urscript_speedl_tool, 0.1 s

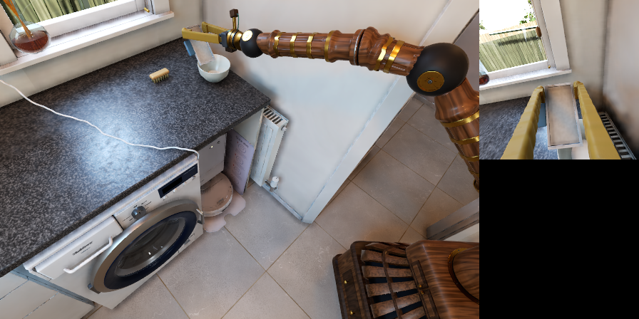R -130 610 1097, -70 27 66, 70 8 71, 84. Camera 1712, 7 81 59, 100 -9 0

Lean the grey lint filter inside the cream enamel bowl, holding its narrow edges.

speedl(in_tool([0.039, 0.184, -0.023, -0.40, 0.24, 0.31]), a=5)
rq_move(120)
